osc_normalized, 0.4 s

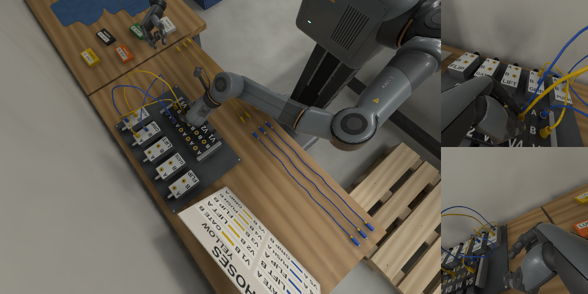R 537 -441 153, 18 86 -48, 92 -32 -23, 10, tips 17 28 123, 25 65 124, 6 44 75, -13 40 67. L 625 -155 95, 17 -68 -71, -87 -45 23, 0, tips 17 -34 123, 24 -57 125, 6 -45 63, -14 -43 56. Base. Camera 729 240 754, -18 -29 -94, -78 62 -5

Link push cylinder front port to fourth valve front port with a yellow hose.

[0.000, 0.000, 0.000, 0.000, 0.000, 0.000, 0.79, 0.000, 0.000, 0.000, 0.000, 0.000, 0.000, 0.000, 0.000, 0.000, 0.000, 0.000, 0.000, 0.018, -0.071, -0.077, 0.006, 0.004, 0.000, 1.00, 0.000, 0.000, 0.000, 0.000, 0.000, 0.000, 0.000, 0.000, 0.000, 0.000, 0.000, 0.000, 0.000, 0.000, 0.000]
